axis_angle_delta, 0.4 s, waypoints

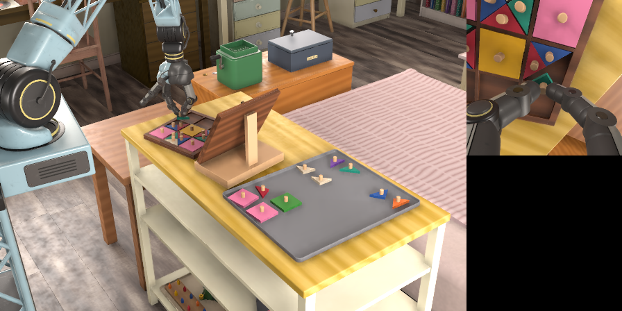R 563 418 71, 1 0 -100, -59 81 0, 6, tips 0 -17 177, 30 126 156, 0 12 179, -30 126 156. Base. Camera -34 -1352 983, 35 79 -51, 90 -43 -4

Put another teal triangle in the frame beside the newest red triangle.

position: 0.0 0.1 -0.4; rotation: -0.91 -0.41 -0.02 0.4; gripper: 0.0; thumb: 0.0 0.7 -0.2; index: 0.0 0.2 -0.2; middle: 0.0 -1.2 -0.5; ring: 0.0 0.2 -0.3
base: 0.0 0.0 0.0
